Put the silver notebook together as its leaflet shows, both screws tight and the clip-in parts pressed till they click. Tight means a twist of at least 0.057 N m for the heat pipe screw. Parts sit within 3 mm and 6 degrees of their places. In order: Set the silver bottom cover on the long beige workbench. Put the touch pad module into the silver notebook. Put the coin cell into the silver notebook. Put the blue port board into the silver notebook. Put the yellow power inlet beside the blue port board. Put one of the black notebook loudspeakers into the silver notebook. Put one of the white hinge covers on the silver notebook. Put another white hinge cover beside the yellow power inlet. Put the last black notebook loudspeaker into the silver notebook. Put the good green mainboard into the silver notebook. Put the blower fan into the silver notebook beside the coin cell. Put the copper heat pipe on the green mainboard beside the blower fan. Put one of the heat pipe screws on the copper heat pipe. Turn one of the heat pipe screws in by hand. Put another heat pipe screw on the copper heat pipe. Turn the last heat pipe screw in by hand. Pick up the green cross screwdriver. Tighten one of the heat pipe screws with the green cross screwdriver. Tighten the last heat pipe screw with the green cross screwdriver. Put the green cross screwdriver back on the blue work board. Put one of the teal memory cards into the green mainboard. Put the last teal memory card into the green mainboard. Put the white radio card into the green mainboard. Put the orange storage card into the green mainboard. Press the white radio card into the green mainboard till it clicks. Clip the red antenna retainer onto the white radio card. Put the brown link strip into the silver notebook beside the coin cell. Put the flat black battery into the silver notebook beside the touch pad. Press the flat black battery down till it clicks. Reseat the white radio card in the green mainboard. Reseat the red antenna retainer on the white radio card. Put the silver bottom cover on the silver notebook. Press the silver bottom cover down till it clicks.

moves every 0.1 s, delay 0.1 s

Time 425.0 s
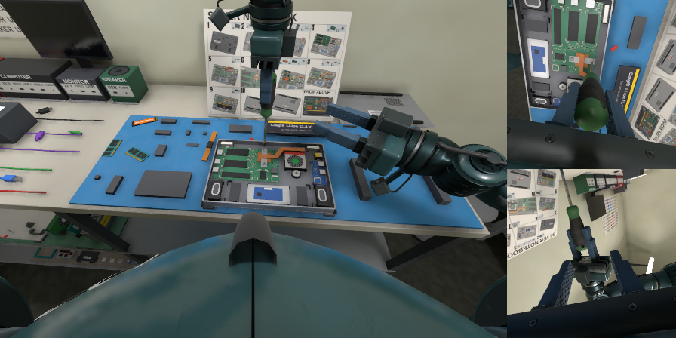C551 R533560324418500557443499418050e634561242 L511565348502600499498501600033e453499300 E500552

L500499500500489500500
hold
hold
L500503500
L500506500
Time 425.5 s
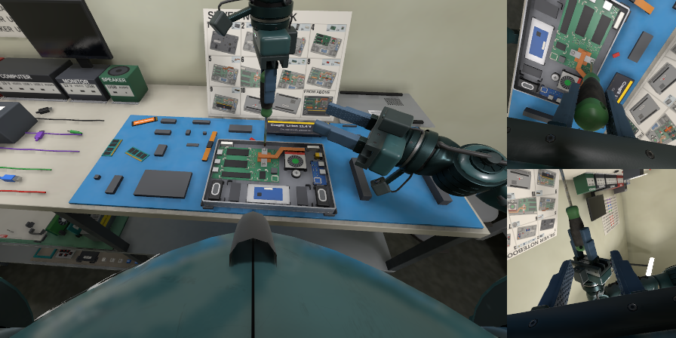C551 R533560324418500557443499418050e634561242 L511565348503600500488501599033e453498299 E500552

L500507500
L500506500
L500506500
L500505500500504500500
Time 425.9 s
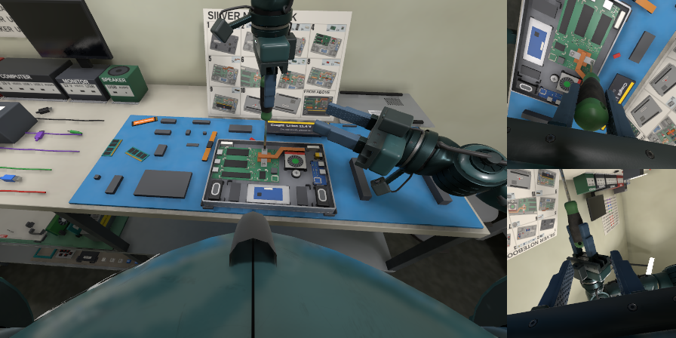C551 R533560324418500557443499418050e634561242 L511568348503600500489501599033e453499300 E500552

L500504499500521500500
L501504500499539501500
L501504500499548501500
L500504499499550500500
